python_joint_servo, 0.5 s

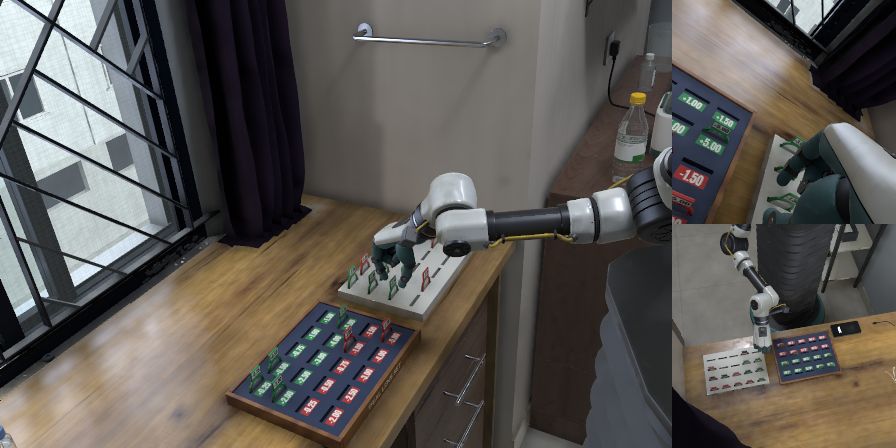R joints -7 33 93 7 -52 41, 418 -470 848, 6 -3 -100, 87 -49 6, 12, tips 15 27 125, 15 66 125, 7 43 74, -10 40 66, -22 39 59. Torso joints 447. Base. Camera 315 503 1531, 18 -85 -50, -98 -15 -9
arm.servo_j([-0.128, 0.573, 1.629, 0.125, -0.906, 0.718])
arm.gripper.move(0.012)
arm.move_thumb(0.015, 0.027, 0.125)
arm.move_index(0.015, 0.066, 0.125)
arm.move_middle(0.007, 0.043, 0.074)
arm.move_ring(-0.010, 0.040, 0.066)
arm.move_little(-0.022, 0.039, 0.059)
torso.move(0.447)
base.move(0.000, 0.000, 0.000)

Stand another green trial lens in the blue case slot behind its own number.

arm.servo_j([-0.107, 0.731, 1.384, 0.355, -0.690, 0.613])
arm.move_little(-0.021, 0.040, 0.059)
